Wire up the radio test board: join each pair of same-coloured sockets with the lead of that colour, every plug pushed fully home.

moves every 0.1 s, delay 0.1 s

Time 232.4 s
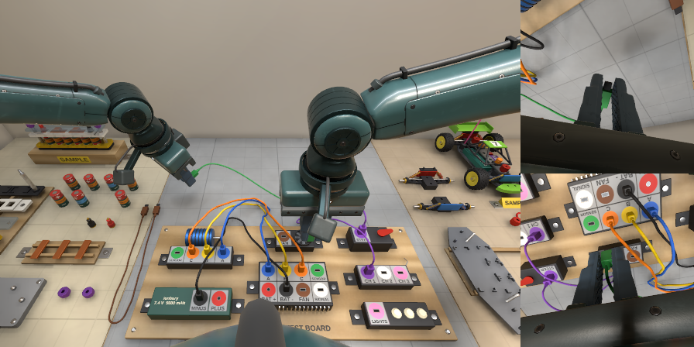C543 R522592307500600501400500500012e592513298 L462600351521594526425498567012e395520293 E500543

R507525496 L526495485513498489500
R502518506 L525494485513498488500
R500510507 L526493485513498488500
L525494485513498488500
L522494487512498490500
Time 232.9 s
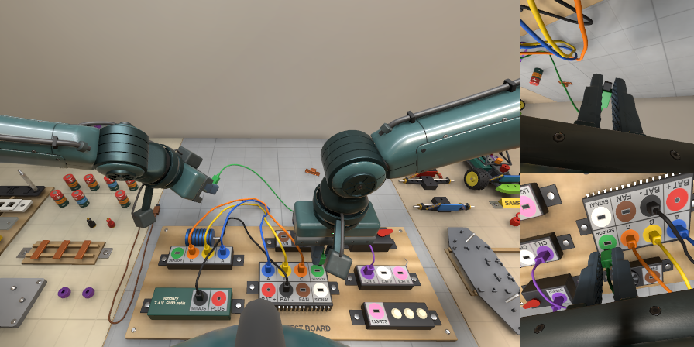C543 R526602304500600500400500500012e594518298 L475597343538580547423499564012e390524290 E500543

L518494490510498492500
R500500500 L511496495506499495500
hold
hold
hold
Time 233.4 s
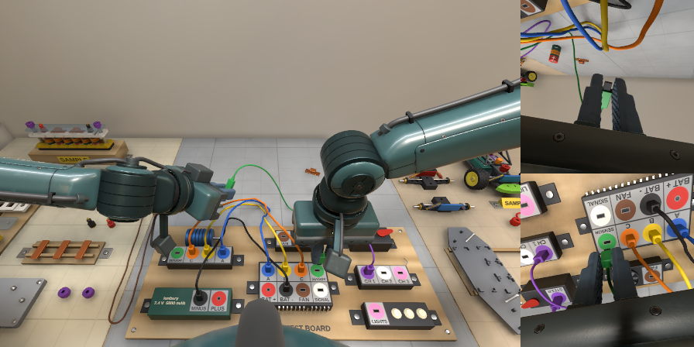C543 R526602305500600501400500500012e594518298 L484594337547565560421500562012e388534290 E500543

hold
R500506500
R500512500
R501514501
R501514501
R500512501
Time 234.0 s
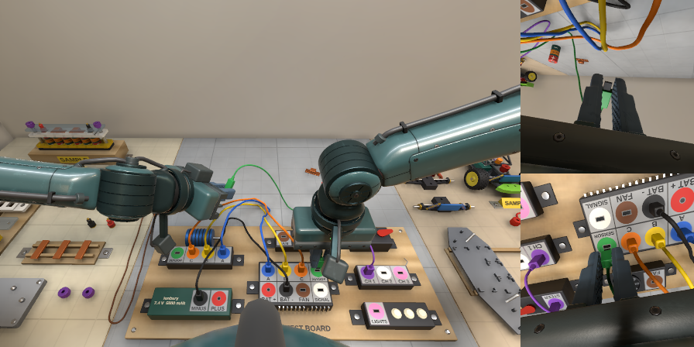C543 R526606305500600500400500500012e594520299 L484594337547565560421500562012e388534290 E500543

R500509500
hold
hold
R500504500
hold
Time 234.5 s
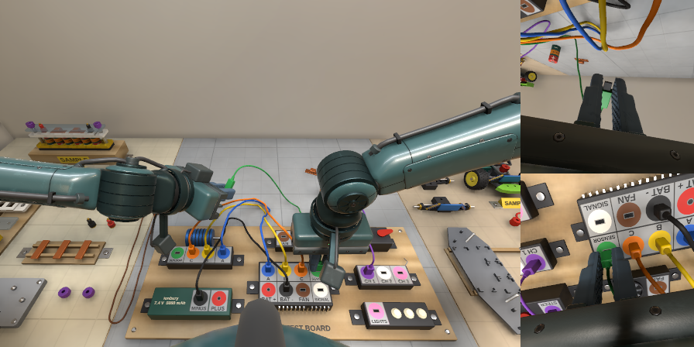C543 R526610305500600501400500500012e593522300 L484594337547565560421500562012e388534290 E500543

hold
R500507500
R500509500e497502502
R500511500
R500512500
R500512500
hold
